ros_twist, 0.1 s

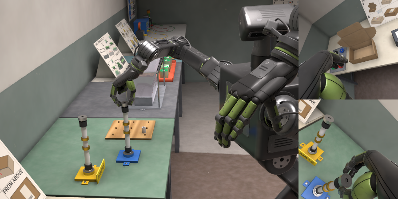R 410 -324 246, -1 1 -100, 96 -29 -1, 28, tips 16 25 124, 24 68 125, 6 68 125, -10 43 56, -22 42 51. L 327 462 457, 0 0 -100, -100 0 0, 96, tips 15 12 123, 21 -106 124, 4 -106 125, -13 -107 122, -28 -104 102. Base. Camera 657 1010 757, -24 -91 -35, -96 27 -5

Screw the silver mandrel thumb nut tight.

right_twist: {linear: {x: -0.001, y: -0.006, z: -0.002}, angular: {x: 0.02, y: 0.03, z: 1.69}}
right_gripper: {position: 0.037}
right_thumb: {thumb_x: -0.002, thumb_y: -0.029, thumb_z: 0.002}
right_index: {index_x: 0.001, index_y: 0.020, index_z: 0.001}
right_middle: {middle_x: 0.000, middle_y: 0.020, middle_z: 0.001}
right_ring: {ring_x: 0.001, ring_y: -0.009, ring_z: 0.023}
right_little: {little_x: 0.000, little_y: 0.000, little_z: 0.000}
left_twist: {linear: {x: 0.000, y: 0.000, z: 0.000}, angular: {x: 0.00, y: 0.00, z: 0.00}}
left_gripper: {position: 0.096}
left_thumb: {thumb_x: 0.000, thumb_y: 0.000, thumb_z: 0.000}
left_index: {index_x: 0.000, index_y: 0.000, index_z: 0.000}
left_middle: {middle_x: 0.000, middle_y: 0.000, middle_z: 0.000}
left_ring: {ring_x: 0.000, ring_y: 0.000, ring_z: 0.000}
left_little: {little_x: 0.000, little_y: 0.000, little_z: 0.000}
cmd_vel: {linear: {x: 0.000, y: 0.000}, angular: {z: 0.00}}
